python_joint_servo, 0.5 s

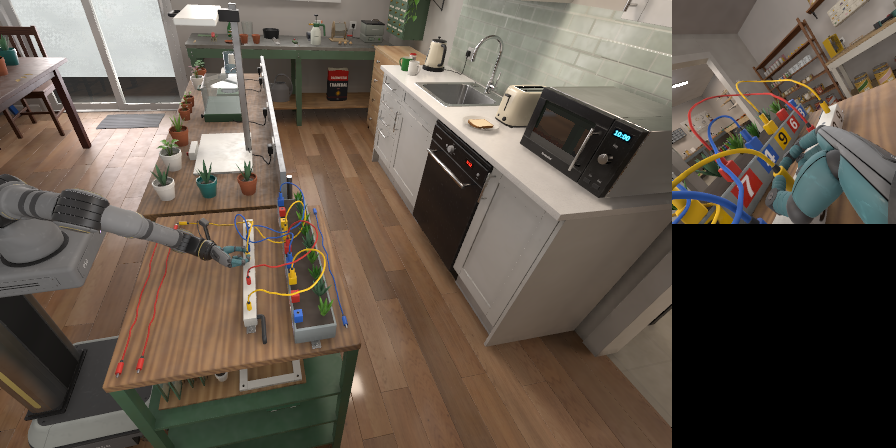R joints 36 76 40 102 9 -80 47, 624 -66 863, 98 15 -16, 15 -99 -3, 2, tips 14 28 90, 16 47 92, 5 38 53. Torso joints 563. Base. Camera 665 -833 1595, 22 75 -63, 97 -24 6
arm.servo_j([0.624, 1.324, 0.692, 1.775, 0.152, -1.392, 0.813])
arm.gripper.move(0.002)
arm.move_thumb(0.014, 0.028, 0.090)
arm.move_index(0.016, 0.047, 0.092)
arm.move_middle(0.005, 0.038, 0.053)
torso.move(0.563)
base.move(0.000, 0.000, 0.000)

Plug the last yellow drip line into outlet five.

arm.servo_j([0.610, 1.352, 0.679, 1.750, 0.142, -1.397, 0.821])
arm.gripper.move(0.000)
arm.move_thumb(0.016, 0.041, 0.084)
arm.move_index(0.018, 0.034, 0.084)
arm.move_middle(0.005, 0.037, 0.053)
